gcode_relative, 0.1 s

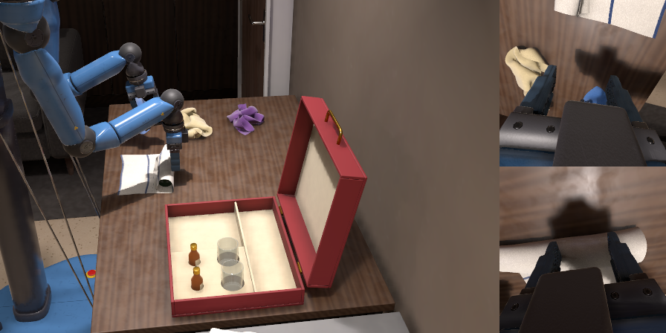R 436 -8 65, 0 0 -100, -1 -100 0, 66. L 352 214 143, 20 0 -98, -98 1 -20, 70. Base. Camera 431 -1816 1172, 12 84 -53, 99 -13 1

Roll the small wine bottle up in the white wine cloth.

T1 G91 G1 X0.2 Y0.0 Z-2.3
